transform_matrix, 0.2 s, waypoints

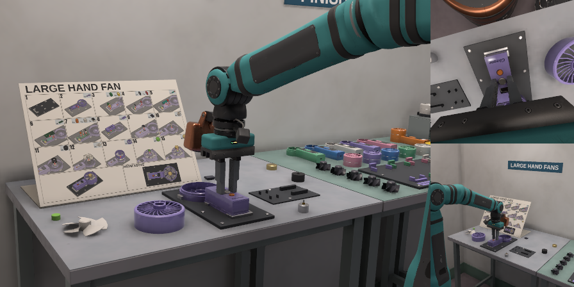R 492 236 57, 0 0 -100, -39 92 0, 21. Camera -556 429 373, 97 -15 -20, -15 -99 2
matrix: -0.919 -0.393 0.004 0.492 -0.393 0.919 0.004 0.236 -0.005 0.002 -1.000 0.057; gripper: 0.021

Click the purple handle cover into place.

matrix: -0.919 -0.393 0.001 0.491 -0.393 0.919 0.003 0.236 -0.002 0.002 -1.000 0.056
